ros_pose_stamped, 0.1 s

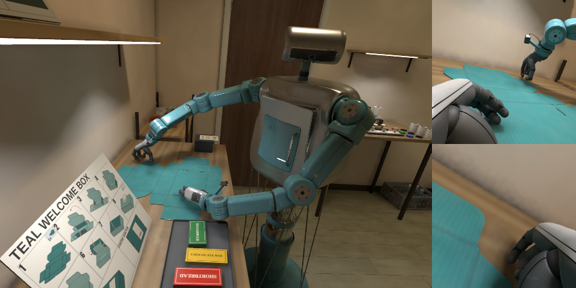R 542 -501 9, -6 8 -99, 59 -80 -10, 29, tips 16 16 107, 16 78 108, 6 44 74. L 427 -131 18, -48 -74 -47, -79 59 -13, 65, tips 18 -6 124, 21 -86 126, 4 -86 125. Base. Camera 859 662 611, -51 -78 -38, -85 52 7
right_pose: {position: {x: 0.5423, y: -0.5006, z: 0.0094}, orientation: {x: -0.948, y: -0.315, z: 0.016, w: 0.050}}
right_gripper: {position: 0.0292}
right_thumb: {thumb_x: 0.0155, thumb_y: 0.0164, thumb_z: 0.1073}
right_index: {index_x: 0.0160, index_y: 0.0776, index_z: 0.1078}
right_middle: {middle_x: 0.0058, middle_y: 0.0436, middle_z: 0.0742}
left_pose: {position: {x: 0.4267, y: -0.1311, z: 0.0176}, orientation: {x: 0.353, y: -0.782, z: 0.280, w: 0.430}}
left_gripper: {position: 0.0651}
left_thumb: {thumb_x: 0.0178, thumb_y: -0.0062, thumb_z: 0.1245}
left_index: {index_x: 0.0211, index_y: -0.0863, index_z: 0.1257}
left_middle: {middle_x: 0.0043, middle_y: -0.0863, middle_z: 0.1251}
base: {forward: 0.0000, left: 0.0000, turn_left: 0.000}

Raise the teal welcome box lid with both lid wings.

right_pose: {position: {x: 0.5428, y: -0.5001, z: 0.0023}, orientation: {x: -0.948, y: -0.315, z: 0.016, w: 0.049}}
right_gripper: {position: 0.0293}
right_thumb: {thumb_x: 0.0155, thumb_y: 0.0164, thumb_z: 0.1072}
right_index: {index_x: 0.0160, index_y: 0.0773, index_z: 0.1075}
right_middle: {middle_x: 0.0060, middle_y: 0.0437, middle_z: 0.0745}
left_pose: {position: {x: 0.4259, y: -0.1303, z: 0.0104}, orientation: {x: 0.356, y: -0.784, z: 0.276, w: 0.427}}
left_gripper: {position: 0.0523}
left_thumb: {thumb_x: 0.0149, thumb_y: -0.0157, thumb_z: 0.1245}
left_index: {index_x: 0.0211, index_y: -0.0803, index_z: 0.1257}
left_middle: {middle_x: 0.0042, middle_y: -0.0833, middle_z: 0.1251}
base: {forward: 0.0000, left: -0.0001, turn_left: 0.000}
